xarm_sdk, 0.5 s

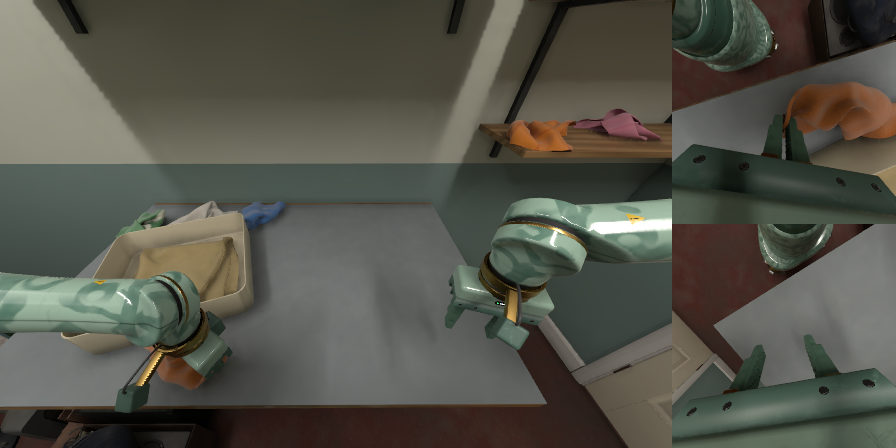R 339 -232 172, 0 -1 -100, 28 96 -1, 55. L 310 232 79, 1 1 -100, 49 87 1, 7. Base. Head 0 40. Camera 154 0 556, 77 0 -64, 0 -100 0
right.set_servo_cartesian([339.1, -232.5, 171.9, -179.6, -0.1, 164.0])
right.set_gripper_position(423)
left.set_servo_cartesian([309.9, 231.8, 78.8, 179.2, 0.3, 150.4])
left.set_gripper_position(50)
base.move(0.0, 0.0, 0.0)
head.move(0.1, 40.0)

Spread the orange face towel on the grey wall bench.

right.set_servo_cartesian([339.4, -232.7, 171.6, -179.6, -0.1, 164.0])
left.set_servo_cartesian([319.4, 220.2, 163.0, 180.8, 3.6, 153.4])
left.set_gripper_position(57)
base.move(0.1, 0.2, 0.0)
